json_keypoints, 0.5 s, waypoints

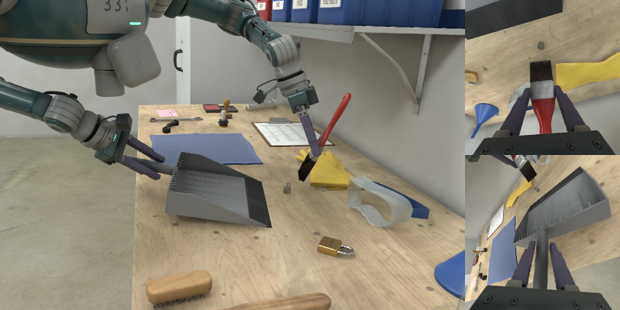R 84 128 82, 29 74 -61, 26 -67 -69, 30. L 353 367 122, 35 18 -92, -44 90 0, 50. Camera 680 -494 399, -51 80 -32, 84 55 3
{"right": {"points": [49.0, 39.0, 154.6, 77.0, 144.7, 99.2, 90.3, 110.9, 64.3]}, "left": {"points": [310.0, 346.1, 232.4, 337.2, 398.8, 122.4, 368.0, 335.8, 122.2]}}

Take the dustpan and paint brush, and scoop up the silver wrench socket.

{"right": {"points": [49.6, 40.3, 154.1, 85.3, 135.5, 89.6, 90.5, 122.1, 75.7]}, "left": {"points": [307.9, 349.5, 229.4, 336.6, 401.3, 120.7, 366.8, 348.6, 120.6]}}
